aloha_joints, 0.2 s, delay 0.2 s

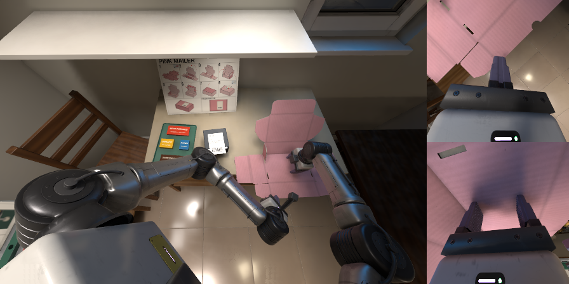R joints 69 10 -92 46 81 -71 -96, 643 -99 796, -3 3 -100, -72 -69 0, 66. L joints 44 0 -89 95 1 -99 76, 424 -114 826, 68 7 -73, -12 -97 -21, 0. Torso joints 359. Base. Head 43 63. Camera 206 43 1487, 33 31 -89, 68 -73 0
[0.770, -0.003, -1.555, 1.662, 0.017, -1.736, 1.324, 0.00, 1.198, 0.177, -1.614, 0.805, 1.418, -1.246, -1.677, 0.70, 0.359, 0.000, 0.000, 0.000, 0.753, 1.105]

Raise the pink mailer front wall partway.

[0.696, -0.109, -1.662, 1.388, -0.165, -1.711, 1.501, 0.00, 1.188, 0.172, -1.612, 0.791, 1.422, -1.238, -1.689, 0.70, 0.357, 0.000, 0.000, 0.000, 0.753, 1.105]
